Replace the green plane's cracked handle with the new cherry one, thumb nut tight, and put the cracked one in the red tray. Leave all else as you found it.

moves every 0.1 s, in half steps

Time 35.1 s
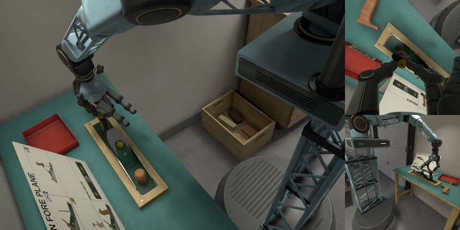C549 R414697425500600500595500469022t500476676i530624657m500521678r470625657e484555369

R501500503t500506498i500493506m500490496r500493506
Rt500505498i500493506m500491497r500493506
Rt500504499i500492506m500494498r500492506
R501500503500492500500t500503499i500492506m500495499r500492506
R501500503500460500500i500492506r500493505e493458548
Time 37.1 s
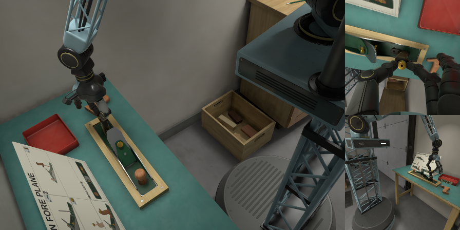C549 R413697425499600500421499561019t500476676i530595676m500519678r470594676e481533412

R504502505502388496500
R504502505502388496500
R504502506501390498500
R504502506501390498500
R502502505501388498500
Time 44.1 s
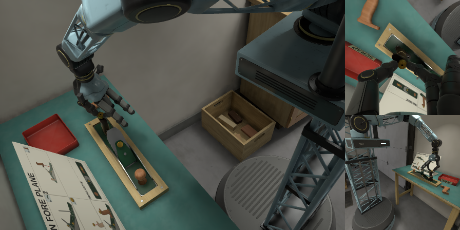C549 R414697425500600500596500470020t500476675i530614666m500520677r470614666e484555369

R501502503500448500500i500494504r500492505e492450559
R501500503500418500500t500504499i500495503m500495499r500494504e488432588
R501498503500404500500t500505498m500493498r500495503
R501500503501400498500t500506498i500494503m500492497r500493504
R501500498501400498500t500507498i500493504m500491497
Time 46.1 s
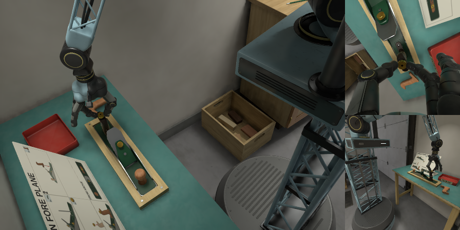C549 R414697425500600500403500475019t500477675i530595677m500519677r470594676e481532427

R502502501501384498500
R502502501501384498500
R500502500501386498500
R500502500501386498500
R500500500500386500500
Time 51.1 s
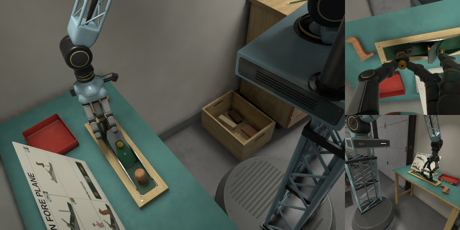C549 R414696425500600500547500412019t500477676i530597675m500520678r470599675e483538455

R502500501502396501500i500496502
R502500501500398500500r500497501
R502500501501402498500
R500500500501404498500
R501500498500404500500
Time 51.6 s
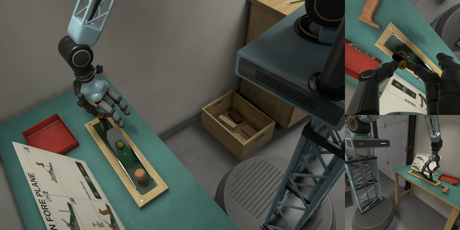C549 R414696425500600500596500473019t500477675i530595676m500520678r470596676e484544467

R502500501500406500500e510534555
R502500501500432500500e509536552
R500500500500468500500
hold
hold
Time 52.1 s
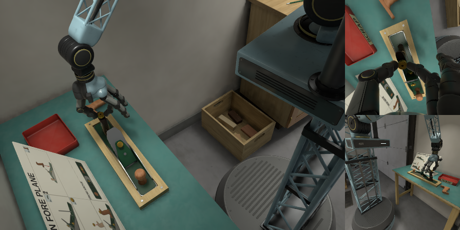C549 R414696425500600500598500521019t500477675i530594676m500520678r470595676e486550475

hold
R502496501
R502492501
R500490500
R500490500
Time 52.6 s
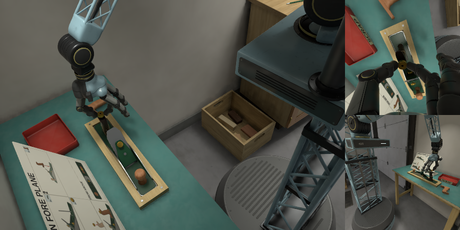C549 R414695425500600500598500521019t500477675i530594676m500520678r470595676e486549476

R500490500
R502490501
hold
hold
R500500500
hold
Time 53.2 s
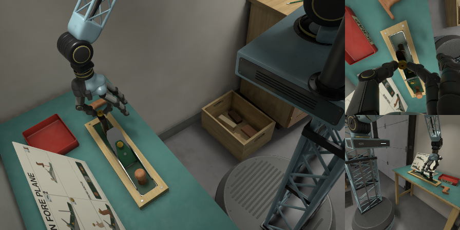C549 R414694425500600500598500521019t500477675i530594676m500520678r470595676e487548476

hold
R502496501
R503492504500502500500
R505488516500512500500
R510486530500522500500
R515486550500538500500
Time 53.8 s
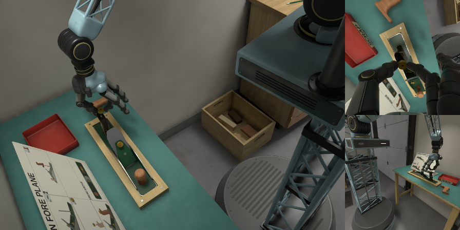C549 R415692427500600500599500516019t500477675i530594676m500520678r470595676e488546477

R521488569500552500500
R525500583500558500500
R527514588498560499500
R523536577498550499500
R518556565500538500500
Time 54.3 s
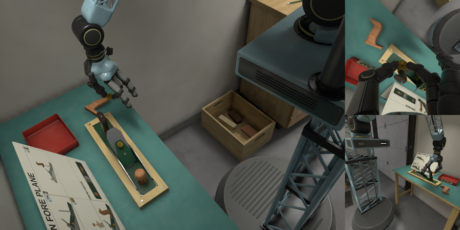C549 R420694447500600500594500466019t500477675i530594676m500520678r470595676e494541483

R514578548502522501500
R509592534e480560512
R509596522500502500500
R507592517
R502576510
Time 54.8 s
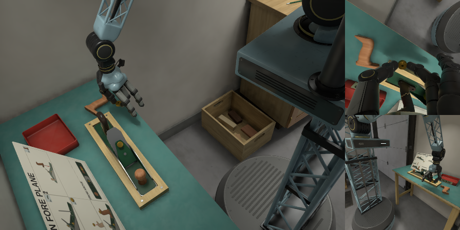C549 R423714456501600500590499456019t500477675i530594676m500520678r470595676e490556486

R502562505
R501542503
R502528501
R500512500
hold
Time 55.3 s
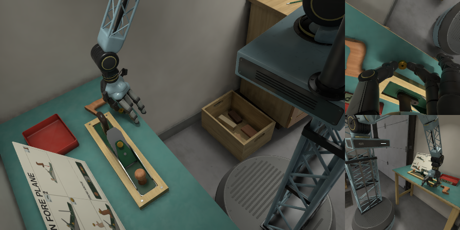C549 R423727457501600500590500457019t500477675i530594676m500520678r470595676e487564485

hold
hold
R500500500
R500506500
R500510500
R502512501
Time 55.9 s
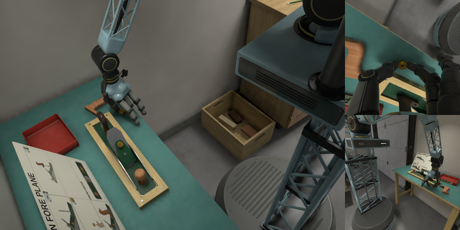C549 R423728457500600500590500457019t500477675i530594676m500520678r470595676e486565485

R500512500
R500512500
R500510500
R500500500
hold
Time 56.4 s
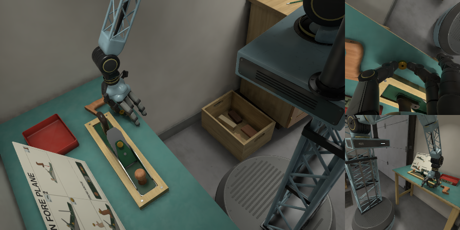C549 R423729457500600500590500457019t500478675i530594676m500520678r470595676e486566485

hold
Rt500507498m500488496r500499500
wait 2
Rt500504499m500493498
Rt500501500m500499500
Rt500499500m500501500
hold
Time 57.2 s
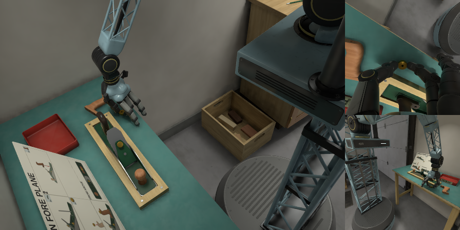C549 R423729457500600500590500457021t500477676i530594676m500521678r470594676e486566485

Rt500499500m500501500
Rt500499500m500501500
Rt500498500m500502500
hold
R500498500m500502500
R500490500
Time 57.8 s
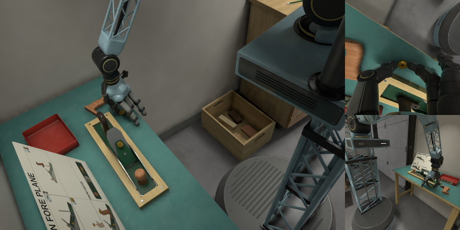C549 R423729457500600500590500457025t500475676i530594676m500523678r470594676e486566485

R500478500t500497500i500506497m500503500r500506498
R502462501t500495500i500516491m500505500r500518491
R502456501i500523486r500520489
R500460500i500520488r500517489
R500474500i500515489r500513490
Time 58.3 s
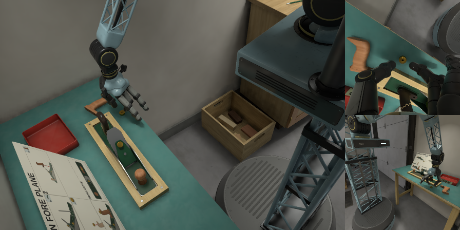C549 R423721456500600500590500457034t500470676i530615665m500528678r470613666e488559485

Ri500509493r500511491
hold
Ri500504497
R500498500
Rr500501499
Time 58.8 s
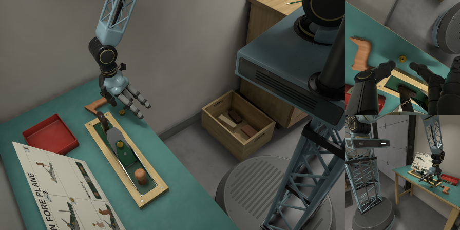C549 R423719457500600500590500457035t500470676i530625657m500528678r470624658e489558486

hold
Rt500498501i500499500m500502501r500500501
Rt500485505i500493505m500514504r500493506
Rt500464507i500485512m500530505r500481514
Rt500450503i500476515m500550502r500476517
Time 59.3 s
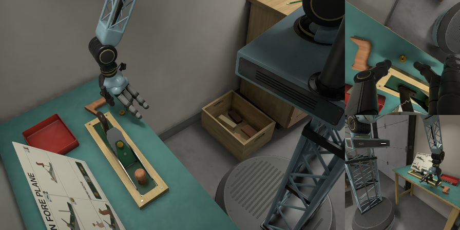C549 R423719457500600500590500457059t500458680i530614666m500541682r470616664e489558486

Rt500453498i500481511m500549497r500475514
Rt500469495r500486506
Rt500480493i500491503m500516495
Rt500489496m500506498r500500498
Rt500494497r500501498
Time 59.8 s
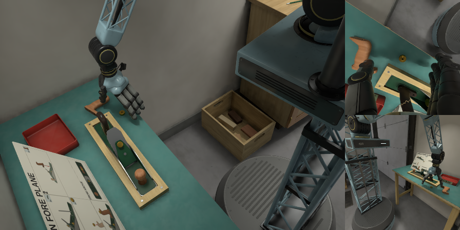C549 R423719457500600500590500457152t500409677i530591678m500590678r470590678e489558486

R502498501502504501500t500499499i500496501m500498500r500498500
R504496500504510502500t500505499i500493500m500493500r500494500
R509490500506520501500t500508499i500490500m500490500r500491500
R514484498511534501500t500510500i500489500m500490500r500489500
R519478498516546504500t500510500i500490500m500490500r500490500
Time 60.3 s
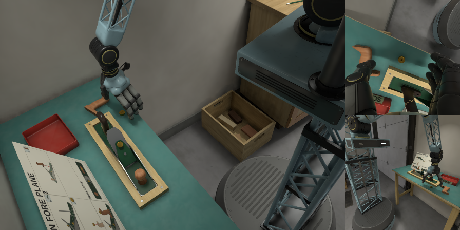C549 R425718457500600504583503444141t500416676i530580678m500580679r470581679e487553480

R521472498519556507500t500509500i500490500m500489500r500490500
R525470499520560508500t500507500i500489500m500490500r500490500
R524470501521560511500t500506500i500489500m500490500r500490500
R524472501520560513500t500506500i500489500m500489500r500490500
R523472498520562515500t500507500i500489500m500489500r500490500
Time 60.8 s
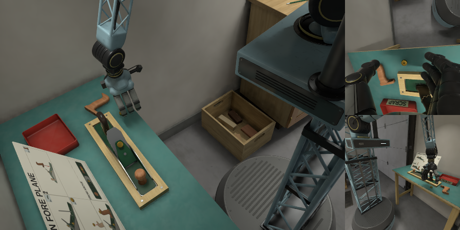C549 R430711458498597522544521413115t500427677i530565678m500565679r470566679e482539453

R524474497518566518500t500508500i500488500m500489500r500490500
R521474495518570523500t500509500i500488500m500489500r500489500
R518476491513576527500t500509500i500488500m500489500r500489500
R515478488510580530500t500510500i500489500m500489500r500489500
R513482488504584531500t500510500i500495500m500490500r500489500
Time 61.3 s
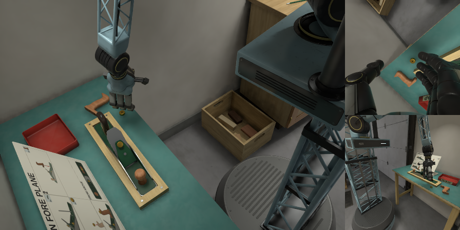C549 R436704456496593537470534411085t500439677i530546678m500547678r470549679e481532424

R512486486501586534500t500510500i500495500m500495500r500495500
R508488484498588535500t500510500i500496500m500496500r500495500
R506488483496586534500t500509500r500497500
R506488485493582535500t500510500
R506490485491578536500t500501499i500498499m500497499r500497499
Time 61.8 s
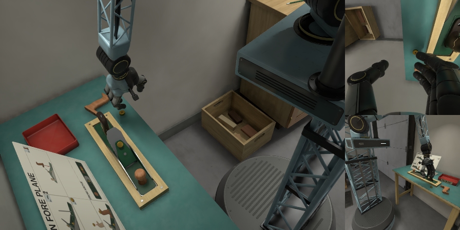C549 R438701453496593536410512458067t500452677i530542678m500542679r470543679e483531408

R504492484484568537500t500500499i500499499m500499499r500499499
R500496487477560536500t500502500i500499500
R499500493468548535500t500502499r500499500
R497504492461540536500t500505499i500498500m500498500r500498500
R497504492460532534500t500502499i500501500m500500501r500500501
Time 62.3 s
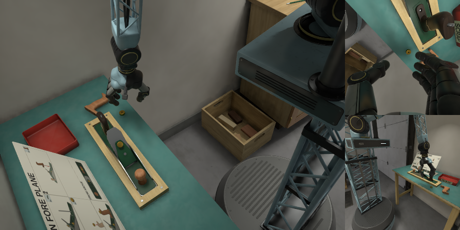C549 R437701449480596518403478506063t500455675i530540678m500541678r470540678e485526414

R497504492460526529500t500501500i500500501r500500501e510484629
R496506491459522526500t500501500i500501500m500501500r500501500e509496626
R495506488457522527500t500501501e509506626
R497508489455522526500e508516621
R497508489451524526500e506528615
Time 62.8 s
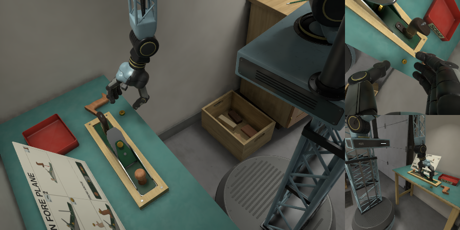C549 R435702446459591492414465537062t500456676i530541678m500541678r470541678e487525441

R497510489444524525500e499542603
R496510487440524525500e494554591
R496510487439522523500e497564602
R496512487440522521500
R495512488439520518500
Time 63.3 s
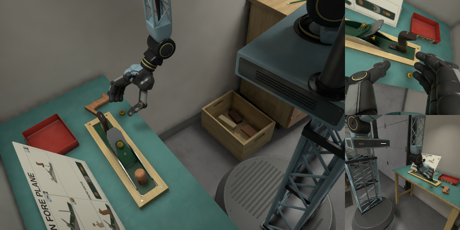C549 R433704442439570464433478570062t500456676i530541678m500541678r470541678e486538465

R491514486442516517500
R487518482450512515500
R476522477461506511500e515590584
R471524474471504508500e511578562
R468522475481502506500e499560529
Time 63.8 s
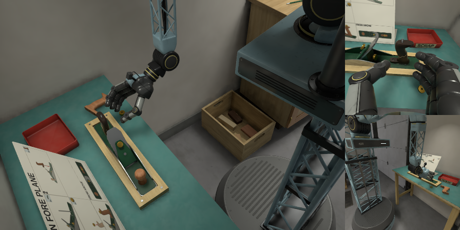C549 R427709436430549449441499581062t500456676i530541678m500541678r470541678e490559488

R472520476e488540501
R476514481e488524492
R484510487
hold
hold
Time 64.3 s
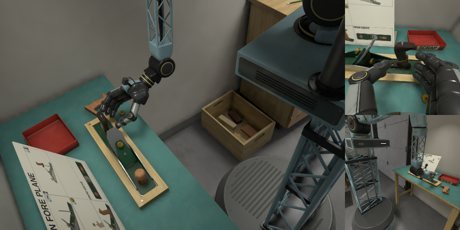C549 R422712433429547448441500581062t500456676i530541678m500541678r470541678e488565488

R500500500
R500500500
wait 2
R496504495
R488508492
R478514486
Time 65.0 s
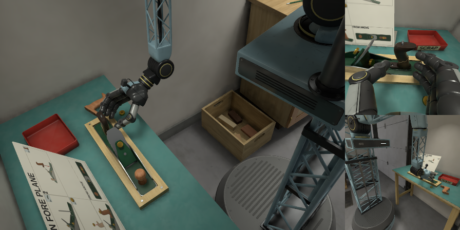C549 R421713432429547448441500581062t500456676i530541678m500541678r470541678e487566487

R472516484
R471518483
R475516483t500502500i500499500m500499500r500498500
R480512485t500506500i500495500m500495500r500495500
R488506492t500509500i500492500m500492500r500491500
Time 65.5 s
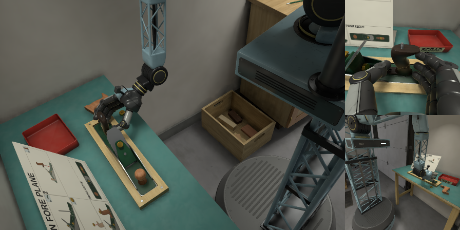C549 R415717428429547447441500580060t500457676i530540678m500540678r470540678e484571484

R495502497t500511500i500489500m500489500r500489500
Rt500512500i500488500m500488500r500488500
Rt500512500i500488500m500488500r500502500
R501500498t500503499i500499500m500499500r500497499
Rt500507497i500500499m500499499r500495498
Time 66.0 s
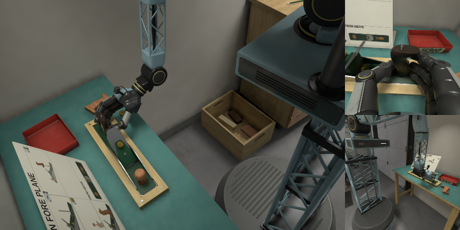C549 R414717427429547448441500581036t500469676i530526678m500529678r470533678e484572484

Rt500511496i500499499m500496498r500490498
Rt500513495i500496498m500493498r500490498
R500498500t500513496i500495499m500493498r500489498
R500496500
R500492500m500493498
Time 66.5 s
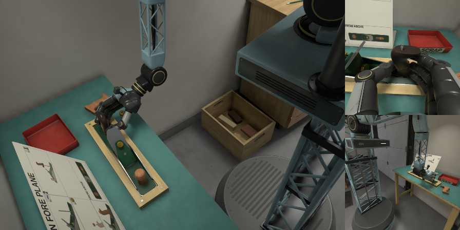C549 R414717427429547448441499581034t500471675i530523676m500528678r470532678e484571484

R499486502r500488498
R499476502i500499500m500492498
R500464500
R500444500
R500426500e516430495
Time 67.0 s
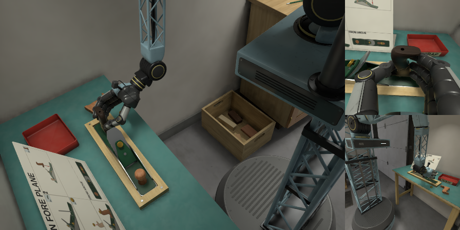C549 R414708427429547448441499581034t500471675i530522676m500528677r470531679e486564484

R502410501e522418493
R500406500e528412494
R500408500e530418493
R501416498
R500434500t500513497i500499500m500490498
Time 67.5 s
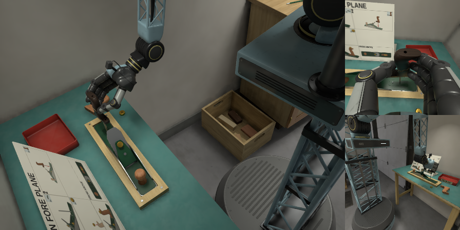C549 R414686427429547448441500581032t500473675i530522676m500528678r470526677e492543481

R500458500i500497499r500495499
R500482500m500489498
R500494500i500496499m500489497
hold
hold
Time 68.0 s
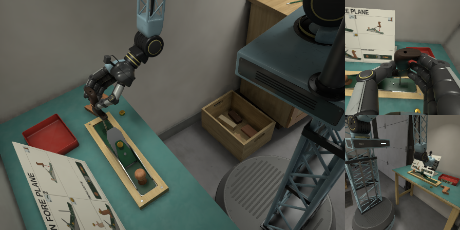C549 R414682427429547448441500581032t500473676i530522676m500528678r470526678e494538481

R491502500500502500500
R480506499500504500500
R462510496502506501500
R445514497503508499500
R423518497503512499500
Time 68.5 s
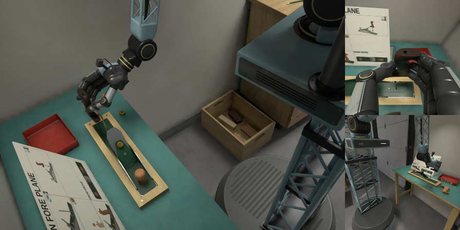C549 R405685427427548451445500583032t500473676i530522676m500528678r470526678e492541479

R409520494504514500500e463530458
R398524493504516502500e458536451
R392524492504518502500
R391526494504520502500
R391524494505520503500
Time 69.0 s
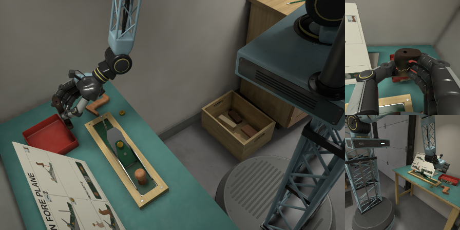C549 R378691425421548463457497590032t500473676i530522676m500528678r470526678e482551469

R395526494505518503500
R398528493504518505500e463554441
R412532496503516504500e466556444
R428534495503514504500
R449534499
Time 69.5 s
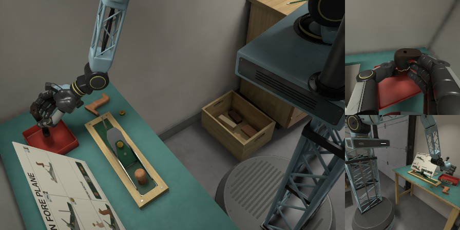C549 R356700424416547474468494594032t500473676i530522676m500528678r470526678e474566457

R467530499501508503500
R482522500
R495516497502502501500
R500508500
hold
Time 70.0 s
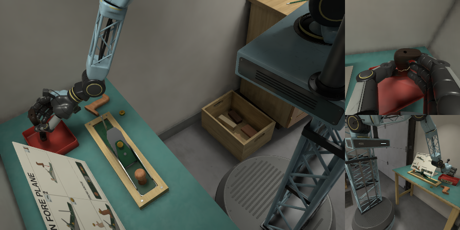C549 R353704424415547476470493595032t500473676i530522676m500528678r470526678e472573454

hold
hold
R499510502498498499500
R499524502497496501500
R501544503497496501500
R500554500497496501500
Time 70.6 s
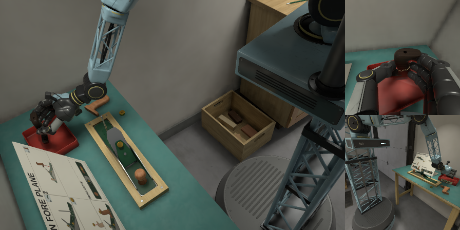C549 R352710424415546474468495595032t500473676i530522676m500528678r470526678e471578456

R503548499498496499500
R502532501e496532498
R502514501
hold
hold
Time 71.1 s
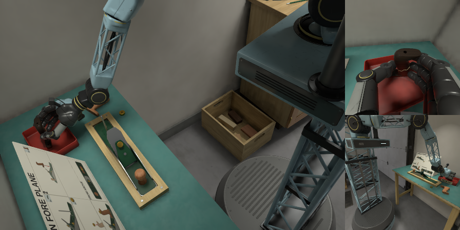C549 R352717424416547472467495594032t500473676i530522676m500528678r470526678e471586457

hold
Rt500511496i500496498m500488496r500496499
hold
R500504500
R500508500
R500512500
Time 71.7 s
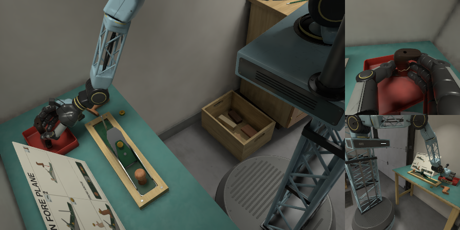C549 R352718424416547472467495594032t500473675i530521676m500528678r470526678e471587457

R500510500
R502510501
R502510501
R502512501
R502498501
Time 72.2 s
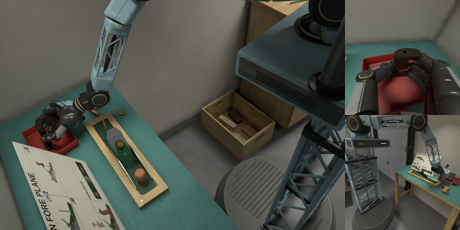C549 R352719424416546472467495594032t500473675i530521675m500528678r470526678e471589457

hold
R500498500
hold
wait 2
Rt500506499i500499500m500494499r500498500
Rt500499500i500499500m500499500r500499500
